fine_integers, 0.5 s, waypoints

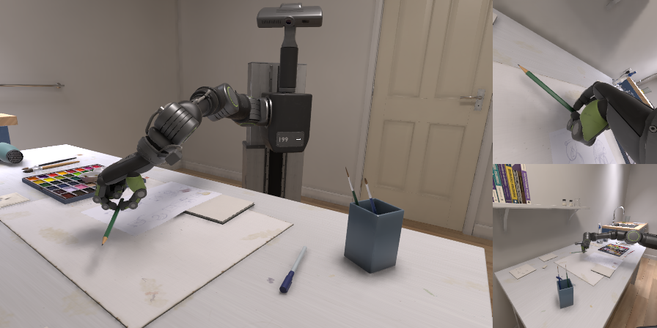R 574 -516 62, -5 -9 -100, 0 -100 9, 0, tips 18 38 96, 22 57 96, 7 50 64, -12 46 59, -26 45 54. Camera 1197 -370 317, -95 18 -25, 18 98 2
57362,-51586,6232,30536,19,-730,0,1838,3759,9624,2218,5705,9596,653,4981,6444,-1191,4631,5862,-2566,4454,5365

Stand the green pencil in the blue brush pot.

63587,-43599,18332,25991,5471,-3762,0,1854,3997,9546,2281,5467,9481,648,4927,6481,-1194,4631,5843,-2560,4462,5372
